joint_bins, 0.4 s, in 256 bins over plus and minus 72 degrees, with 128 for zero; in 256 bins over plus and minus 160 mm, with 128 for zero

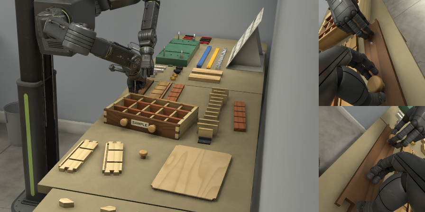R joints 98 51 -122 122 97 -35 -29, 381 -104 26, 0 -6 -100, 0 100 -6, 38, tips 13 14 104, 20 65 106, 5 65 105, -8 34 56, -18 33 50. L joints 112 38 -138 127 67 -17 23, 379 66 36, -1 1 -100, -26 97 1, 30, tips 12 -18 105, 20 -61 105, 4 -60 106, -9 -36 50, -19 -35 45. Torso joints 719. Base. Camera 883 -1866 720, -20 91 -38, 97 23 4

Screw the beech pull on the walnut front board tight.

127 128 127 127 127 129 128 125 128 128 128 127 129 127 128 128 128 128 128 128 128 128 128 95 134 160 143 80 65 208 93 128 128 128 128 128 128 129 127 127 128 129 130 129 130 130 132 128 128 128
